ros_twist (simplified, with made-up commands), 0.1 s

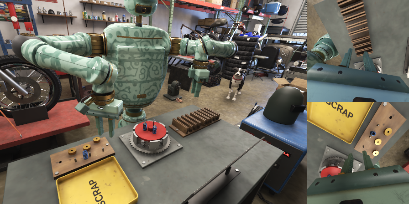R 499 -256 971, 0 0 -100, -56 -83 0, 29. L 416 171 1041, -1 1 -100, 95 -31 -1, 34. Base. Camera 951 -299 1304, -81 39 -43, 40 91 6

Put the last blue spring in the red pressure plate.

right_twist: {linear: {x: -0.008, y: -0.157, z: -0.044}, angular: {x: 0.01, y: 0.01, z: -0.74}}
right_gripper: {position: 0.029}
left_twist: {linear: {x: 0.000, y: 0.000, z: 0.000}, angular: {x: 0.00, y: 0.00, z: 0.00}}
left_gripper: {position: 0.034}
cmd_vel: {linear: {x: 0.000, y: 0.000}, angular: {z: 0.00}}
